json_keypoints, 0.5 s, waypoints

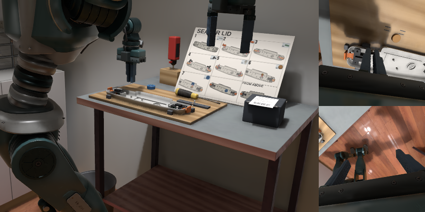R 347 -332 289, 0 0 -100, 0 -100 0, 110. L 376 238 78, 1 0 -100, 42 -91 1, 7. Base. Camera -222 -956 384, 50 81 -30, 86 -51 4
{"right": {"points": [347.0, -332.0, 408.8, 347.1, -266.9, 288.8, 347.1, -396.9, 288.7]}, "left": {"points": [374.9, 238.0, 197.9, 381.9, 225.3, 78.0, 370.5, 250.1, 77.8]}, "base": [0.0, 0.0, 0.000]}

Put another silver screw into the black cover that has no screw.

{"right": {"points": [347.1, -332.0, 408.7, 347.1, -267.0, 288.7, 347.1, -397.0, 288.6]}, "left": {"points": [355.9, 269.3, 187.5, 360.9, 260.3, 67.5, 352.6, 278.6, 67.5]}, "base": [-0.1, 0.0, 0.000]}
